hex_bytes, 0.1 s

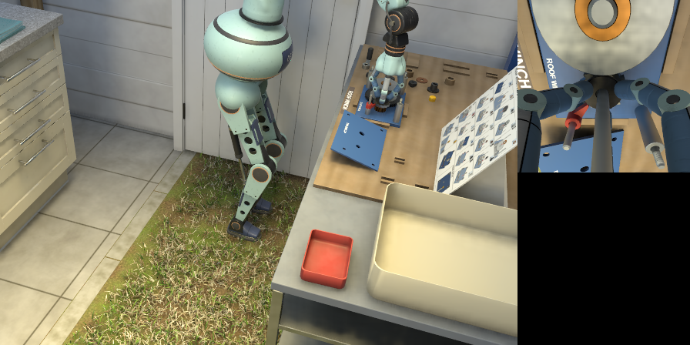R 463 840 1593, 0 100 0, 69 0 -72, 26, tips 0 -20 146, 18 10 146, -19 11 146. Base. Camera 1755, 5 59 80, 100 -8 0

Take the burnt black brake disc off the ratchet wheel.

8017FF75B800800800EBB800800800800800800800800800800800800
